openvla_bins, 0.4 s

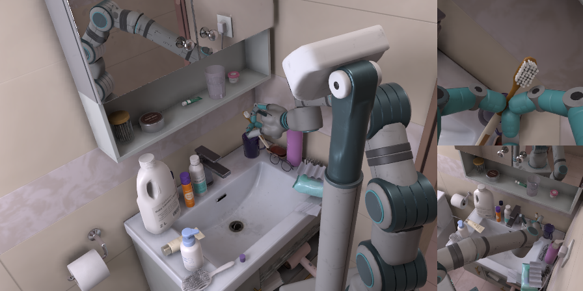R 126 -83 1427, -55 0 83, 63 -65 42, 4, tips 0 -16 160, 8 5 160, -9 6 160. Camera 1025, -10 -80 -59

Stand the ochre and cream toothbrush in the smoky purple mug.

128 82 169 143 135 193 0 128 128 128 128 128 128 128 128 128
